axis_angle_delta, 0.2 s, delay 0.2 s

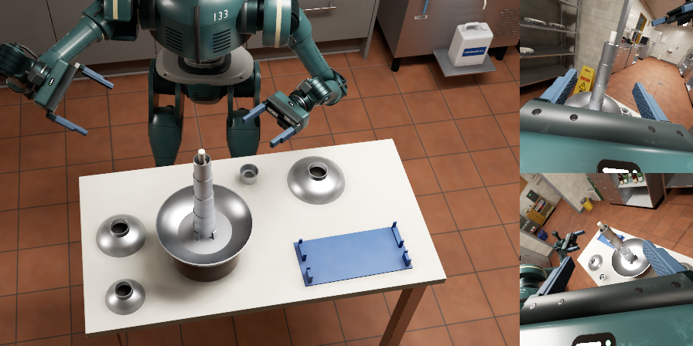R 516 -198 1291, 23 88 -42, 84 -40 -38, 110. L 427 176 1131, 71 -71 2, -71 -71 2, 90. Base. Camera 1576 140 2470, -60 2 -80, -2 100 4

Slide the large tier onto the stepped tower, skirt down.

right position: 0.0 0.0 0.0; rotation: -0.79 0.09 -0.61 0.1
left position: -5.4 6.0 -7.0; rotation: 0.66 0.72 0.20 8.4
base: 0.0 0.0 0.0
